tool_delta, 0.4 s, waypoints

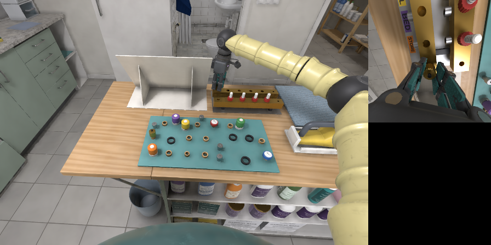R 176 530 786, -3 100 1, -45 -1 -89, 25. Base. Camera 615, 0 72 70, 100 0 0

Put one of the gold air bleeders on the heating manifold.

R500501503499501594475 B500500500
